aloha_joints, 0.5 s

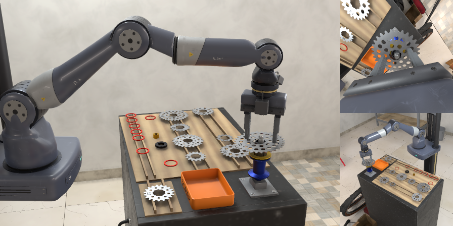R joints 3 64 28 0 88 104, 708 -35 161, 0 0 -100, 95 -30 0, 62. Torso joints 583. Base. Camera 508 -1065 624, -4 93 -36, 100 4 -1
[0.056, 1.113, 0.492, 0.001, 1.538, 1.819, 0.56, 0.583, 0.000, 0.000, 0.000]

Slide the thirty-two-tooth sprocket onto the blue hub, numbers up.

[0.056, 1.130, 0.459, 0.001, 1.554, 1.818, 0.56, 0.583, 0.000, 0.000, 0.000]
